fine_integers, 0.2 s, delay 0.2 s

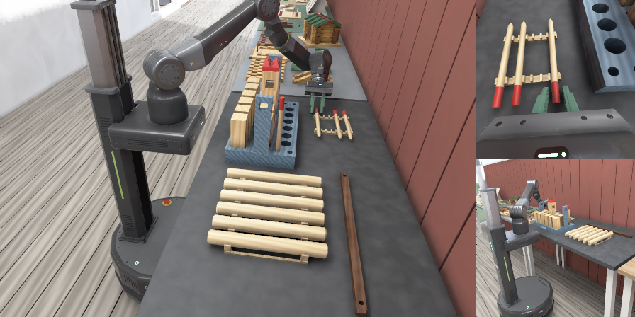R 622 236 838, 0 -65 -76, -100 -1 0, 27. Base. Camera 487 -1086 1454, -12 82 -56, 99 15 1
62190,23551,83755,18179,-18066,6658,2744,0,0,0

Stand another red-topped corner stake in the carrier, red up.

62195,23536,84248,18179,-18064,6656,44,-16,-8,0
